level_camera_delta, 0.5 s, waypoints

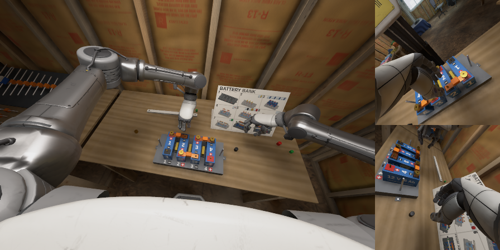R 339 568 347, 0 100 1, -78 -1 63, 29, tips 15 28 134, 26 73 135, 7 73 135, -11 44 71. L -19 557 388, 0 100 0, 24 0 97, 28, tips 15 -29 134, 26 -72 135, 7 -72 136, -11 -43 71. Base. Head 5 55. Camera 761, 0 82 57, 100 0 0

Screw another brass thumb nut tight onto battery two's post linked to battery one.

R500500500500500500499t500500500i500500501m500501500r500500499 L396509549497441493499t500499500i500500500m500500500r500500499 B500500500 E501500
